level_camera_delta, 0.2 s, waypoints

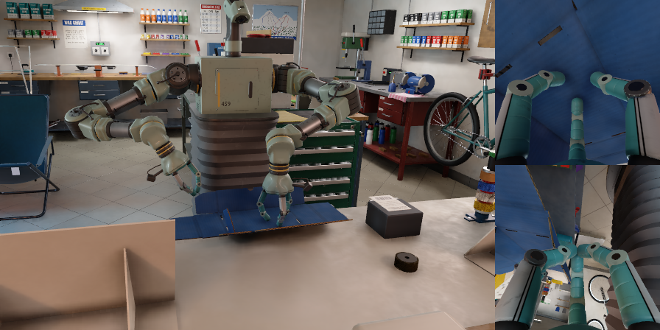R -168 481 1213, 54 84 -3, 17 -7 98, 1, tips 0 -9 146, 7 4 145, -8 4 145. L 102 526 1113, 0 100 0, 25 0 -97, 40, tips 0 28 147, 24 -14 146, -24 -14 146. Base. Camera 1393, 1 30 95, 100 -2 0

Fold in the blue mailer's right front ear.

R505528512497505490499t500500500i501500501m500501501 L502508503500501499508t500501500i505497502m498495501 B500500500
